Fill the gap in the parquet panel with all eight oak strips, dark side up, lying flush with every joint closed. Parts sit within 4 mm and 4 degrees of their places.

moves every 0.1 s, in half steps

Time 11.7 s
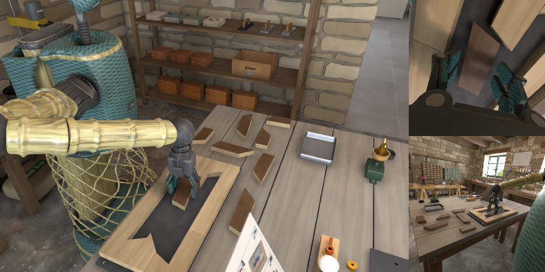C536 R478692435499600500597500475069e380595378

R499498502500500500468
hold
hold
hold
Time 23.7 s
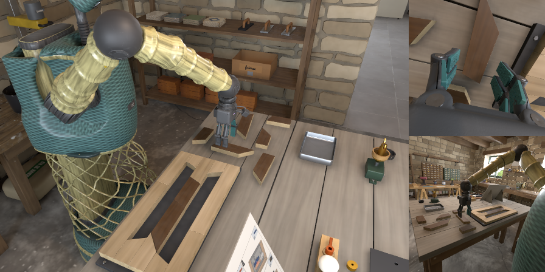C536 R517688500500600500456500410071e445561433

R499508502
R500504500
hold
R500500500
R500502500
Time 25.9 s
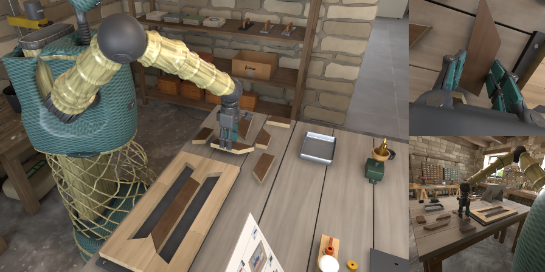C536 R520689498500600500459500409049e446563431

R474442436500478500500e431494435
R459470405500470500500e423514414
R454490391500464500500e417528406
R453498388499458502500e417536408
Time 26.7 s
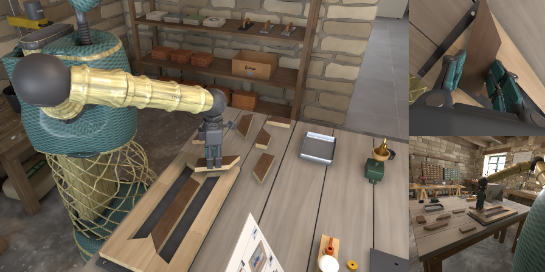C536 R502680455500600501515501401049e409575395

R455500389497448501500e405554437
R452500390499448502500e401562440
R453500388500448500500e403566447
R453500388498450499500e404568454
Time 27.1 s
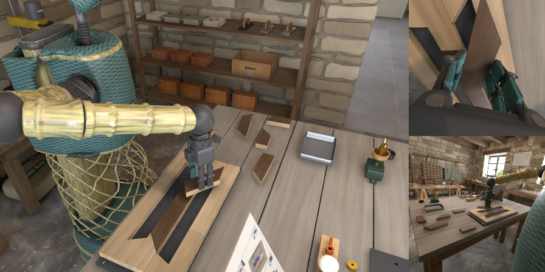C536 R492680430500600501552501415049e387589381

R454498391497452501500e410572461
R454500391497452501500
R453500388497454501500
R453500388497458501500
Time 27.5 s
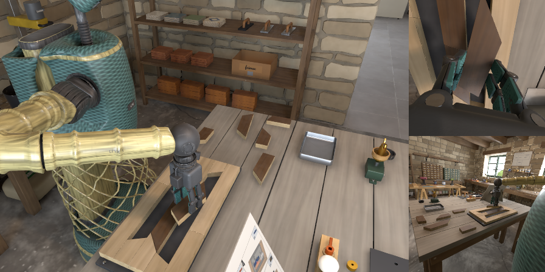C536 R482680406501600501579500438049e367605374

R457502394497464501500
R460508406497470501500e444572488
R471514432497480501500e464558492
R484520461497488501500
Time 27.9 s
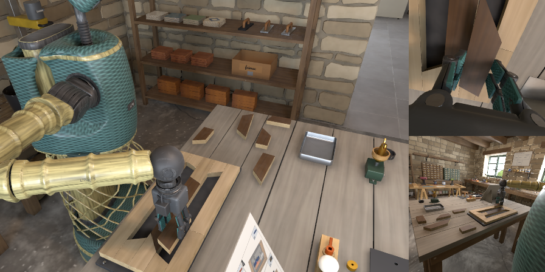C536 R473682386501600501591500458049e354621371

R493516484
R500510500
hold
R500498504500500500500
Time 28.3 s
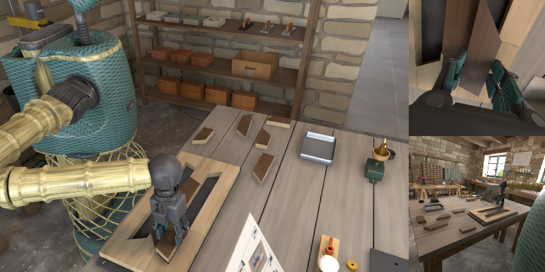C536 R473685384500600500592500460049e354622371

hold
hold
R500504500
R499512497
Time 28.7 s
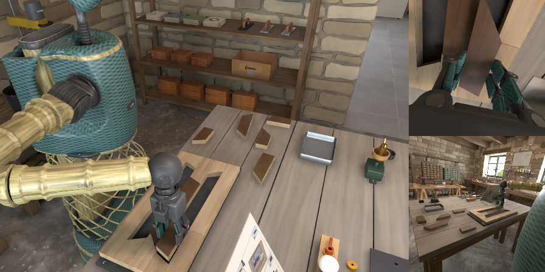C536 R473685384500600500592500460049e353623371

R498516499
R499516502
R501516503500500500500
R501518503
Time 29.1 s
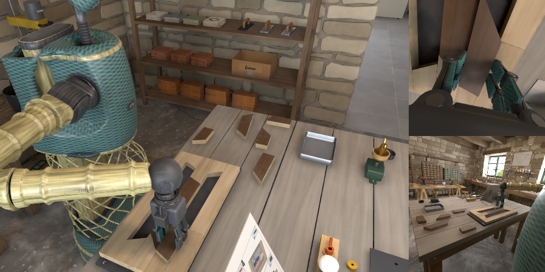C536 R472689384500600500592500460049e353623371

R499510502
R499504502
hold
hold
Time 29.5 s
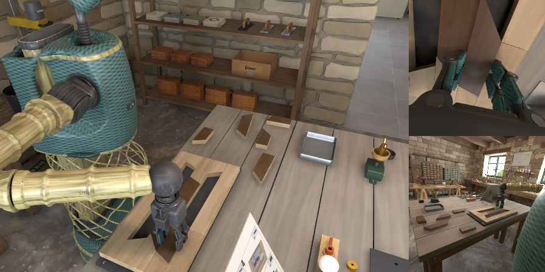C536 R472691384500600500592500460049e353624371

R499498502500500500522
R500500500
hold
hold
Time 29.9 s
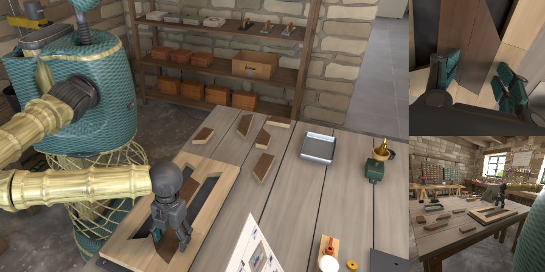C536 R472691384500600500592500460071e353624371

hold
hold
R501482503
R504464506
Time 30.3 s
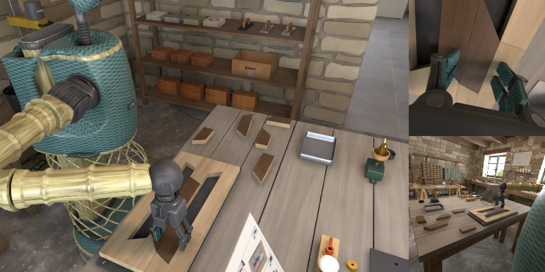C536 R473689384500600500592500460071e353624371

R522448526
R545440549500502500500
R569456574e582408516
R584478590
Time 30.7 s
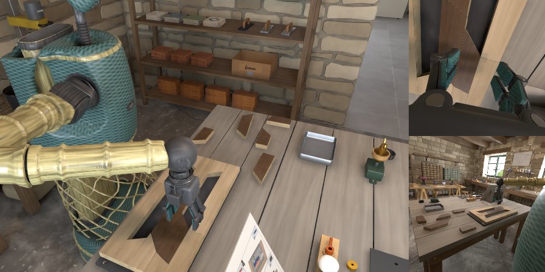C536 R484679396500600500591500459071e364609373

R590492597500502500500
R590496597e614428533
R588500596501502498500e612442537
R589502590501502498500e611452541
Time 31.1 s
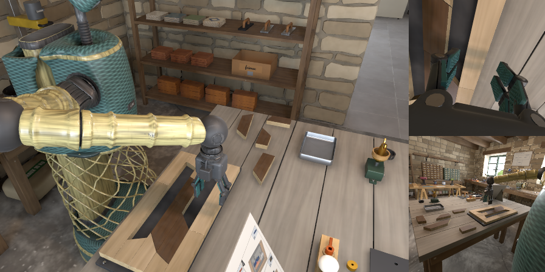C536 R503678417500600500590500457071e389591381

R587502589501502498500e611462545
R589500595501502498500e610468549
R590500597501502498500e610472553
R589500595501502498500e608478559
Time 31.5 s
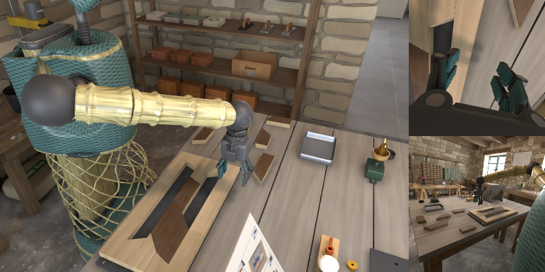C536 R522679437499600500590500456071e415583392

R588500592501502498500e602484561
R590502593501502498500e601492565
R588510592501502498500e600498567
R583520588501502498500e595508564
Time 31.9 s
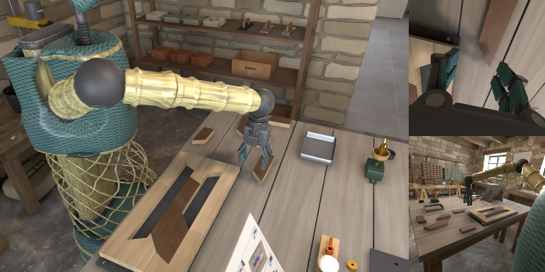C536 R541680458499600500589501455071e438581407

R564534565
R540544540501502498500
R517536516
R506522502
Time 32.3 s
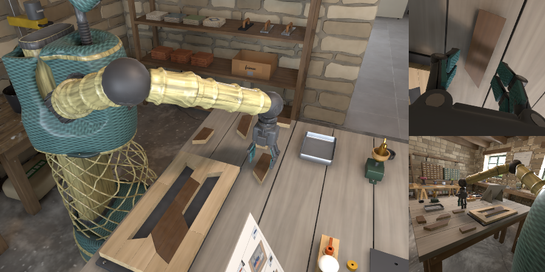C536 R549688466499600500589501454071e450584416

hold
hold
hold
R505512509501500498500
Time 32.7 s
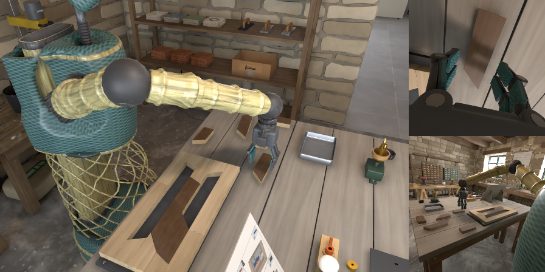C536 R549689466500600500589500454071e450584416

R508526516
R507532514
R503528508
R501516503e504514495
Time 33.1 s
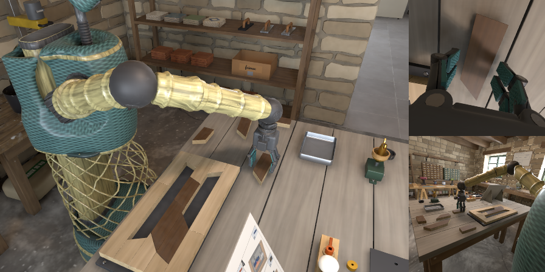C536 R550695468500600500589500454071e454587417

R500504500e499510493
Re497502497
R499498502500500500466
hold
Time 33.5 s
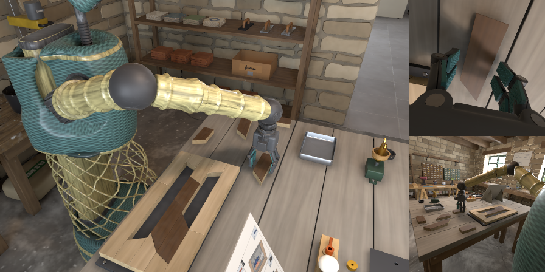C536 R550695468500600500589500454066e454588417

R500500500
hold
hold
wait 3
R500486500
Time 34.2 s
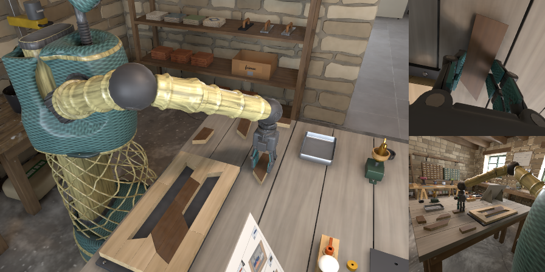C536 R550695468500600500589500454049e454588417

R498468499
R490442494
R476426484
R448442459500498500500e435476458
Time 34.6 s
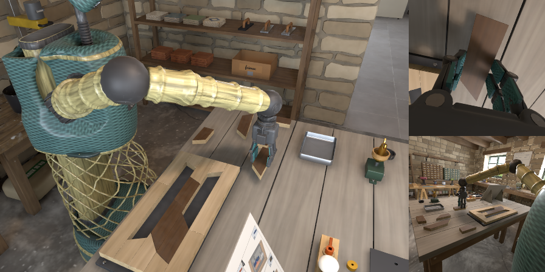C536 R548684466501600500589499454049e448582415

R422470436e414490435
R410490424502498501500e406498429
R408494424e403502435
R406498427499496502500e402506438
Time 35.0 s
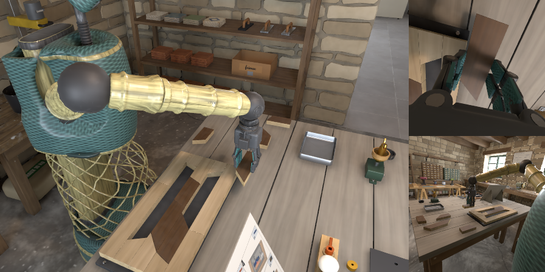C536 R530680451501600501589499455049e428581401

R406498427e399514440
R408500424499498502500e396520443
R408500424499498502500e394526446
R407500426499496502500e389532448
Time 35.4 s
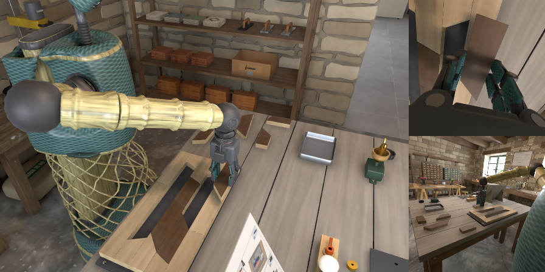C536 R510681434501600501590499457049e405585388

R408500428e390538453
R414504430499498502500e394546459
R424508437e404550465
R445516456
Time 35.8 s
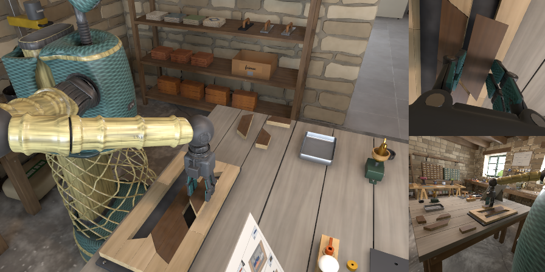C536 R491682419501600501591499459049e381595378

R469520475
R487516490
R496510498
hold
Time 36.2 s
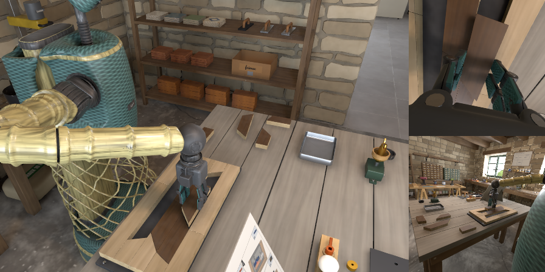C536 R487685416500600501591500459049e376599376

hold
hold
hold
R501502503
R500506504500498500500
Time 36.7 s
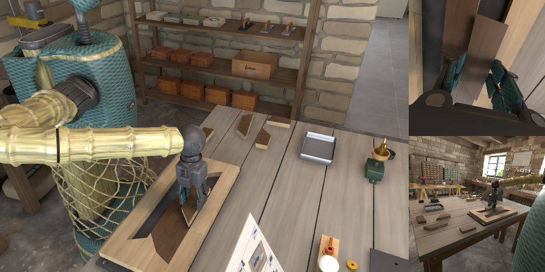C536 R487686416500600501591500459049e377599376

R498512504
R499516502
R500518500
R500518500
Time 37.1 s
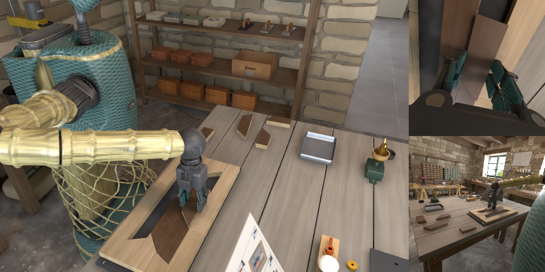C536 R487689416500600501592500460049e378600376

R499512502
R499504502500500500522
hold
hold
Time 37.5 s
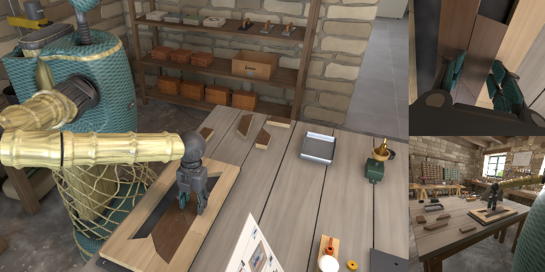C536 R486691416500600501592500460061e378600376

hold
hold
hold
R501484503
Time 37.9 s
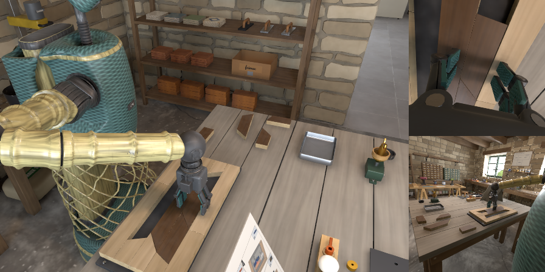C536 R486691416500600501592500460071e378600376

R504466506500496500500
R519448527500490500500e517474511
R539442553500484500500e546458521
R559458578500476500500e580446532
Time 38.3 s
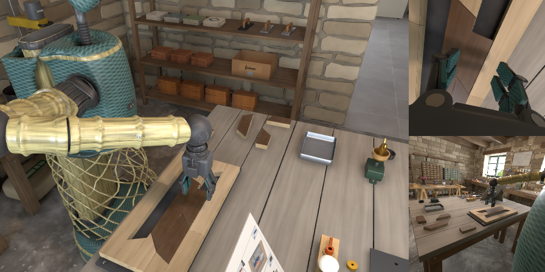C536 R492680424500600501595500469071e382594379

R571480596500472500500e603448540
R577494603500470500500e615454547
R578500601500468500500e613464550
R577500603501466498500e610474553
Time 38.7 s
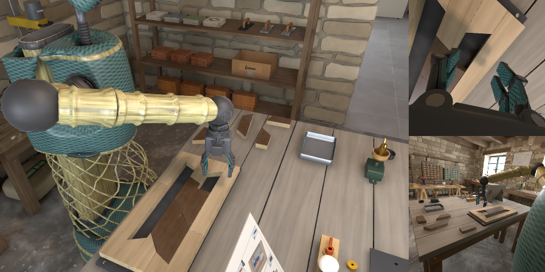C536 R509679445499600500600501492071e406584389

R579500603501464498500e609482555
R577500603501462498500e608488559
R577502603501462498500e601494559
R578500601503460499500e598502562
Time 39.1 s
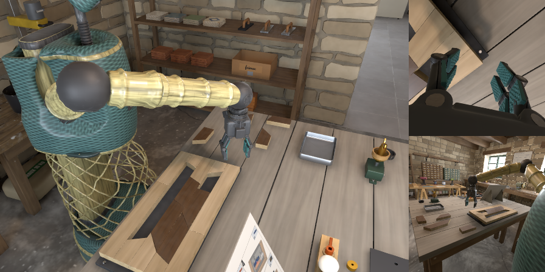C536 R526678468499600500598501520071e430580402

R578500601503460499500e597506565
R578500601501460498500e593510568
R578500601501460498500e590514571
R577500603501460498500e586520574
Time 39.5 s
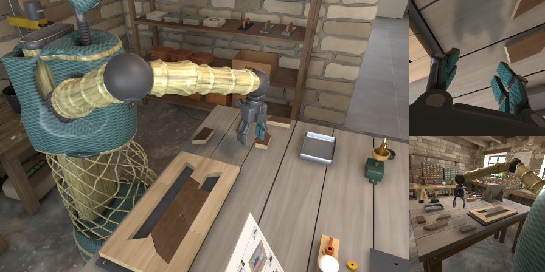C536 R543678490499600500587501549071e451582418

R578502601501460498500e583524577
R578502601501460498500e579526582
R576500600501462498500e574528584
R578500601501464498500e572532588
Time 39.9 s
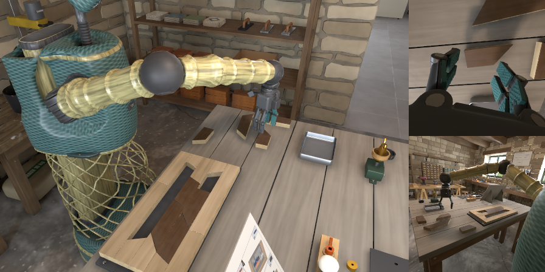C536 R559679513499600500569501572071e469588437

R578500599501464498500e568534593
R578502599499466497500e564536597
R578502601500468496500e560540602
R577510598502470496500e557546605
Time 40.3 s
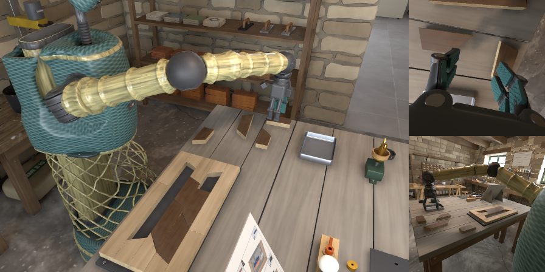C536 R576679535499600500548500588071e483596458

R573522592501474498500e549552607
R556538568499480497500e539550585
R535544542499486497500
R517534518501492498500
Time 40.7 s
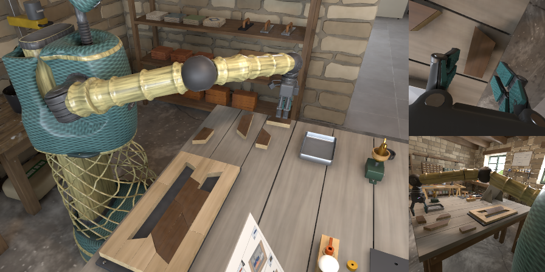C536 R586687549499600500536501593071e492607477

R506520502
R503508497
hold
hold
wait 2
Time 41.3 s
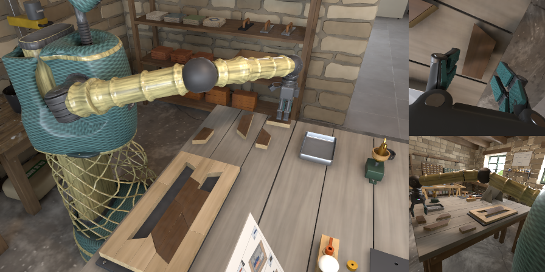C536 R587689549499600500535500594071e493609478

R498500499
hold
hold
hold
R490512503
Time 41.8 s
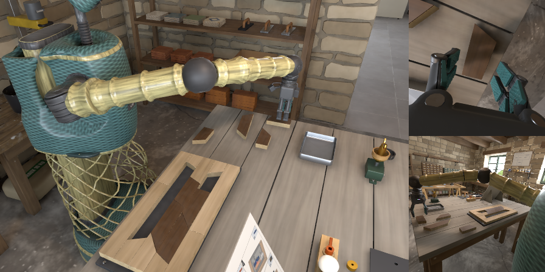C536 R587689548499600500535500594071e493608478

R483526504501500498500
R486530503
R493526501
R497516501
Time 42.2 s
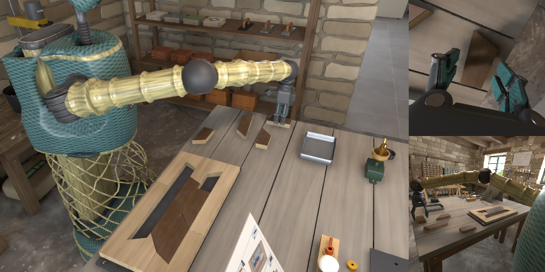C536 R584695549500600500535500594071e492609476

R497506501
hold
R500500500500500500466
hold
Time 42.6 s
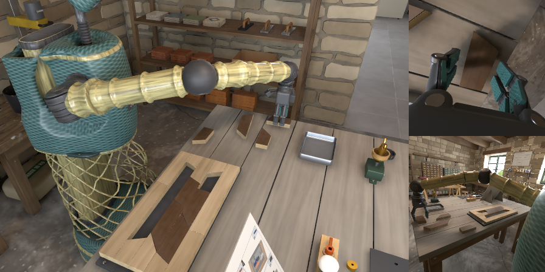C536 R584695549500600500535500594067e493610476

hold
hold
hold
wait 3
R500484500e499498497
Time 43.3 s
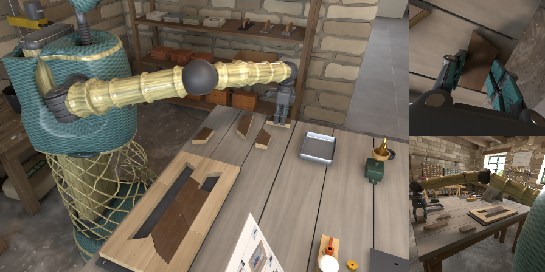C536 R584695549500600500535500594049e493610476

R496466498500502500500e496486494
R486442488500508500500e486464481
R467428474500514500500e475446462
R442444451500522500500e461440430
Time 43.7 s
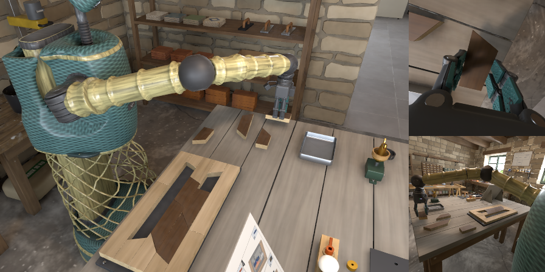C536 R581685546501600500541500591049e489603471

R420470431499528502500e451442409
R408490419499534502500e444446399
R407498417499538502500e440452402
R406498418501540503500e437454410
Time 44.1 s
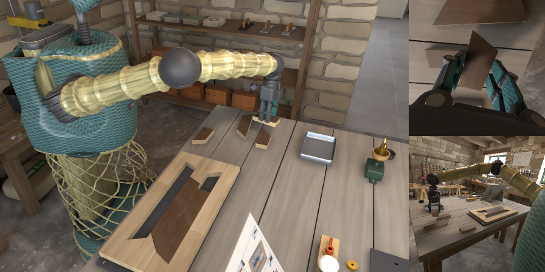C536 R562681530501600500562499579049e478590451

R406500418501542503500e433456416
R406500418499544502500e430460422
R406500418498546504500e427462425
R408498419498548504500e424462428
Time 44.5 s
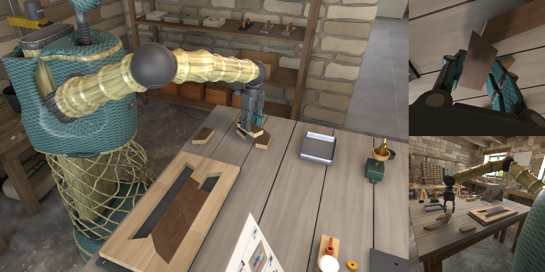C536 R542681512501600500584499554049e462581433

R408498419499548502500e420466431
R406500418499548502500
R406500418501546503500
R407500421499546502500e407478436
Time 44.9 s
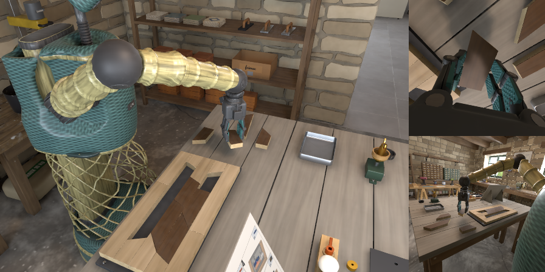C536 R521681494501600500598499521049e443573418

R405500420499546502500e405484437
R406500418499544502500e399488440
R408498419499542502500e397494441
R406500418499540502500e390502440
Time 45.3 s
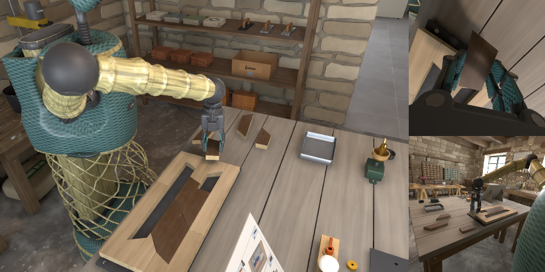C536 R501681477501600500599499488049e421571403

R406500418499536502500e387508443
R411504423499532502500e390518447
R420508431498528504500e400526453
R442516451498520504500
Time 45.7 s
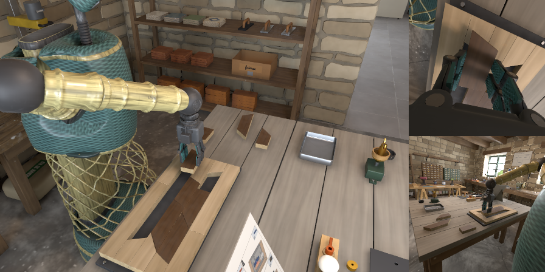C536 R482681460501600501594500465049e397575391

R466522471499512502500
R486520488
R496512498
hold
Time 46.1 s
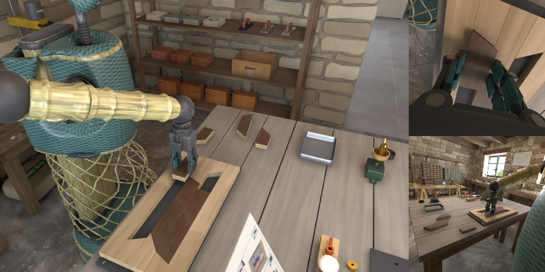C536 R478685457500600501592500460049e392578388

R500500500
hold
hold
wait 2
R501498503
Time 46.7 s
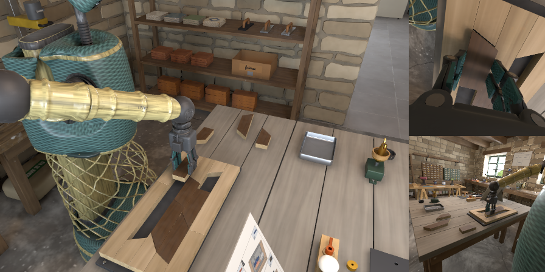C536 R478685456500600500592500460049e392578388

hold
R501500503
hold
hold
hold
